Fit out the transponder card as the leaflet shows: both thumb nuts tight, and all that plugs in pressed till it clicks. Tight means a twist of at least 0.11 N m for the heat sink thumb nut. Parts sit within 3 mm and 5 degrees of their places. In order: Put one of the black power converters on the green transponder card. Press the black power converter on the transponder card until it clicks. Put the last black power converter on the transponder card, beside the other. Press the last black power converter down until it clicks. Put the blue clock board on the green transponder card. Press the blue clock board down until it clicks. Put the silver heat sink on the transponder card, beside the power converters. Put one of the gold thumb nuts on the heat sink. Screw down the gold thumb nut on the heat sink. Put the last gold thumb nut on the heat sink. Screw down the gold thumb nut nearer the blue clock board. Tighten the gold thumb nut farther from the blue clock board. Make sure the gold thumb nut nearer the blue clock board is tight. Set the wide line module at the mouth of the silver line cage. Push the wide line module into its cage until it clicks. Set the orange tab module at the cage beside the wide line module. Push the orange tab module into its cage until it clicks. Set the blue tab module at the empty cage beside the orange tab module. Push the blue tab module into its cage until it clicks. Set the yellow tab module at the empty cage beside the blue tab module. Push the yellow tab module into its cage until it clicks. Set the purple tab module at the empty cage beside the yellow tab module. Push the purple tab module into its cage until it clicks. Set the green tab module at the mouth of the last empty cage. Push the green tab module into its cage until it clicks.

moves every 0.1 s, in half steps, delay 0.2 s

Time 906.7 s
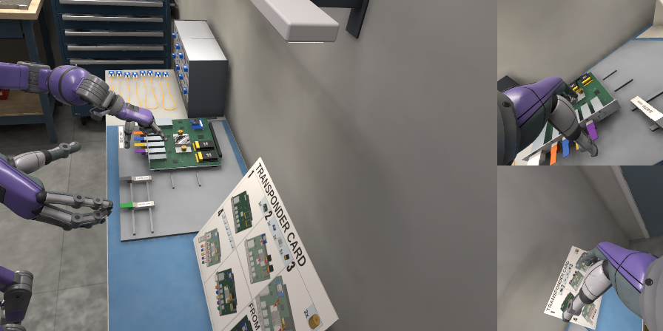C538 R451600366572527564557530424096t515488623i521606624m504606625r487607622e383637311 L441683508517598505404517480070t515511623i515396624m506456575r490459565e348656543

L507482424524550507500t500486500i500514500
L510490414528554505500t500489500i500511500
L509496408528558502500t500489500i500512500
L509502408527560500500t500486500i500513500e549496479
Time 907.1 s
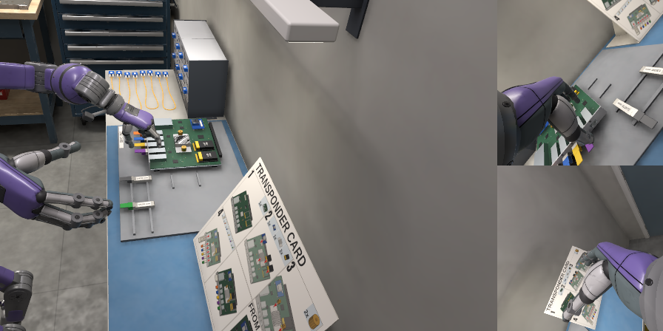C538 R451600366572527564557530424096t515488623i521606624m504606625r487607622e383636311 L443679494516597516402514516043t515494624i515414625m506456575r490459565e357655540

L508502410528558495500t500487500i500512500
L506502409527558492500t500490500i500512500
L505502413524558490500t500492500i499505500
L505506413522558486500t500493500i499505500
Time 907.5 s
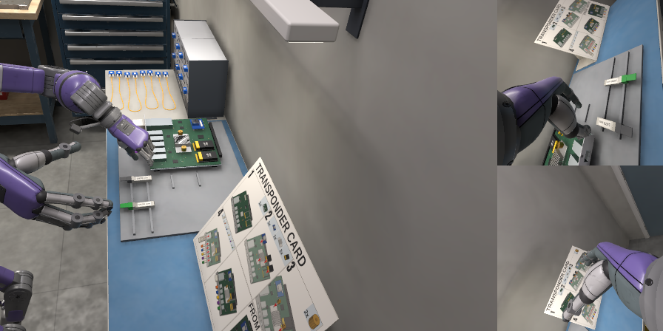C538 R451600366572527564557530424096t515488623i521606624m504606625r487607622e383636311 L445679475529592527420508559021t515479624i515429625m506456575r490459565e368654534

L504512422520554485500t500497500i500503500
L503520433518548486500t501500500i500502500
L504528446513542485500t501495499i501507499m500500499
L503532465509534487500t500498500i500501500m500500499
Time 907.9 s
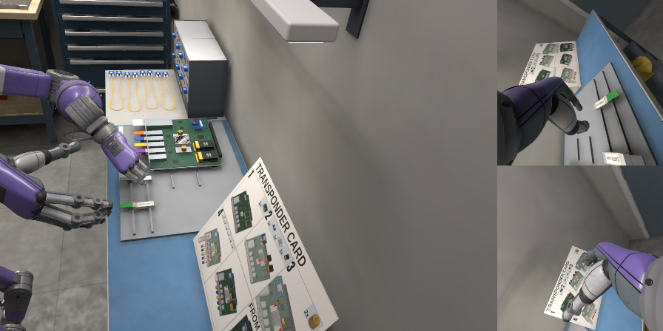C538 R451600366572527564557530424096t515488623i521606624m504606625r487607622e383636311 L446681457549583526451502587014t515473624i515433626m506456574r490459566e374655529

L499534480507526490500t500496499i500505499
L499526492505518493500t499501500i499498500m500500501
L498518499503512495500
L499510502
